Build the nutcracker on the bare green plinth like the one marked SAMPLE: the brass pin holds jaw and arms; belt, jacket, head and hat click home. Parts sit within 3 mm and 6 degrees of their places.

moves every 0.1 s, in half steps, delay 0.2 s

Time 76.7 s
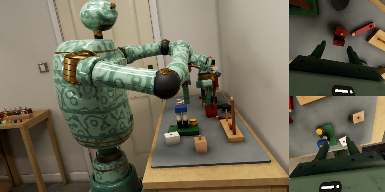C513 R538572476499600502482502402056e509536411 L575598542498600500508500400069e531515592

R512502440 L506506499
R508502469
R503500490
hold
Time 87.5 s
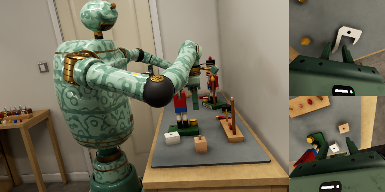C513 R541573462500600501482501402056e504537402 L547611637499600501422500437034e485520635

L500514500
hold
hold
L498498500500500500466
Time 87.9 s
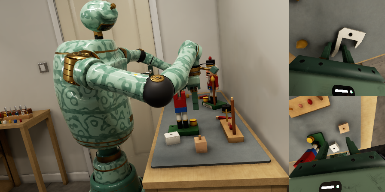C513 R541573462500600501482501402056e504537402 L547615637499600501422500437034e487520634

hold
hold
hold
hold
hold
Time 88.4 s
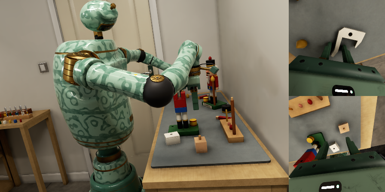C513 R541573462500600501482501402056e504537402 L547615637499600501422500437014e486520634

L500500500
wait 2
R505486524509488493532 L502474488498504500500
R511472549518472485500 L504450471496508501500
R514462563527460476500 L508438438494514503500
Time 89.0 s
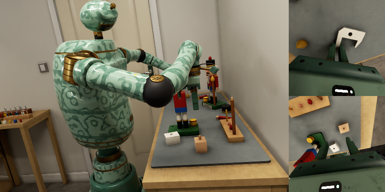C513 R541572464502600504485504401056e504538403 L547613637499600500422500438011e486520634

R515460567532454469500e490566534 L514438405493522505500
R514462563531450464500 L519442384491530505500
R514464561529450458500 L520448380487532506500
R514464559528452454500 L518450379485536506500
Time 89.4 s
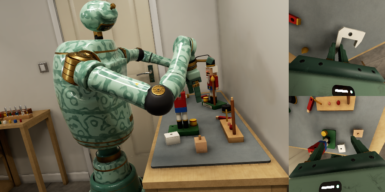C513 R545564477517595528521524405088e503549410 L550600619497600496413495450011e486518634

R514462557526456452500e468580565 L518450379483538506500e551484477
R514462557523458448500 L518450377482540504500
R514462561521460445500 L518450379480540505500
R515460565518464441500 L516450379480542503500
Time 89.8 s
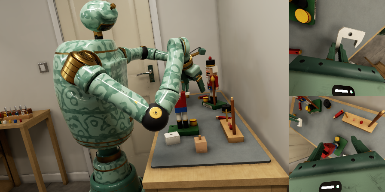C513 R548555489534577553559526424088e497565422 L554590593491599486404488477011e496515630

R517458568516468441500 L518448379478542501500
R518470562512476454500 L518450379478542499500
R517486552508486469500e479522553 L518450381478540499500e560486450
R510496531504494483500e486514534 L518450381477538497500e557484446
